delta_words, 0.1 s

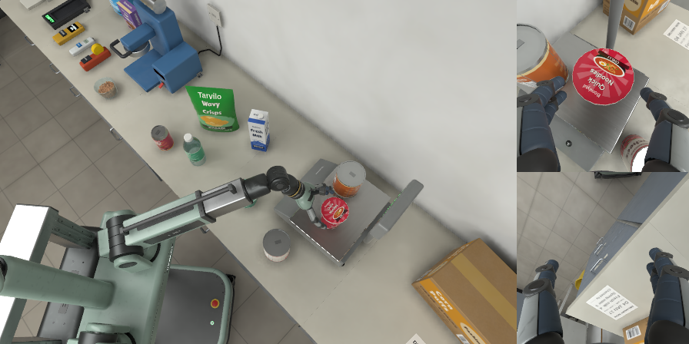R 105 1158 -133, 0 100 0, 10 0 100, 126, tips 0 -75 146, 12 74 147, -12 74 147. L 169 1109 377, 66 73 -14, -21 0 -98, 109, tips 0 64 146, 12 -62 147, -12 -62 147. Camera 1338, -5 90 42, 100 6 0

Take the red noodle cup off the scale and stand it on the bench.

R right 0 L right 22 down 23 near 3 tipaway 0 close 6t500497500i500505500m500505500
